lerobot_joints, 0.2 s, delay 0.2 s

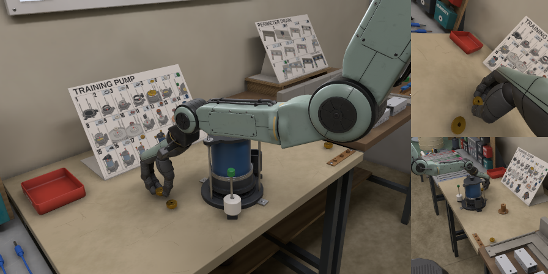R joints -19 15 69 0 -46 0, 639 209 24, 0 0 -100, 95 31 0, 18, tips 20 37 148, 30 74 150, 8 74 149, -13 49 72. Torso joints 820. Base. Camera -97 508 516, 78 -48 -40, -54 -84 -6
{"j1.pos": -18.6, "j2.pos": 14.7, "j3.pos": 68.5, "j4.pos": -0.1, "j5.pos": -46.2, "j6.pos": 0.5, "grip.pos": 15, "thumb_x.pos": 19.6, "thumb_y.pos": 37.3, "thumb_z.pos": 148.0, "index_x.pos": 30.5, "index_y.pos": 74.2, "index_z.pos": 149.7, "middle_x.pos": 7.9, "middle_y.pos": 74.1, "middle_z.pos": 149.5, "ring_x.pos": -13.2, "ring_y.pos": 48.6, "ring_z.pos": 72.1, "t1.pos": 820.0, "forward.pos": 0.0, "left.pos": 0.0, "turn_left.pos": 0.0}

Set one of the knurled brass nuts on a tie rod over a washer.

{"j1.pos": -18.7, "j2.pos": 14.0, "j3.pos": 73.1, "j4.pos": -0.1, "j5.pos": -50.1, "j6.pos": 0.5, "grip.pos": 2, "thumb_x.pos": 21.6, "thumb_y.pos": 57.9, "thumb_z.pos": 141.1, "index_x.pos": 28.6, "index_y.pos": 62.5, "index_z.pos": 146.0, "middle_x.pos": 7.4, "middle_y.pos": 64.0, "middle_z.pos": 144.7, "ring_x.pos": -13.2, "ring_y.pos": 50.4, "ring_z.pos": 67.6, "t1.pos": 820.0, "forward.pos": 0.0, "left.pos": 0.0, "turn_left.pos": 0.0}
